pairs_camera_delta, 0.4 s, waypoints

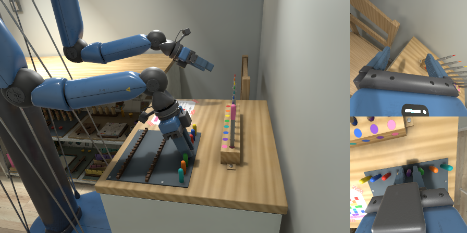R 36 97 730, 41 83 37, -22 48 -85, 24. L 125 -199 1016, 88 42 22, 15 19 -97, 94. Base. Camera 1273, -9 -87 -48

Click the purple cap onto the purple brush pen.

R: position x=+0 y=+2 z=+1 grip=-24 | L: position x=+0 y=+0 z=+0 | base forward=+0 left=+0 turn_left=+0.0
